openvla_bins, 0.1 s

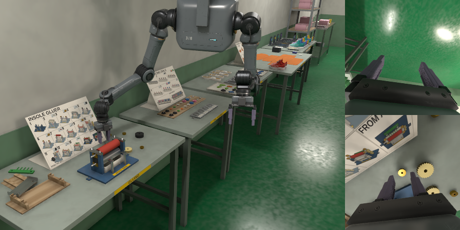R -405 149 1841, -2 92 38, 79 -22 57, 42. L 324 35 1453, -4 100 3, 95 5 -31, 94. Base. Camera 908, 2 -92 -38

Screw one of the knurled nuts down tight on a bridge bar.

127 135 131 128 128 128 115 128 128 128 128 128 128 255 128 128 128
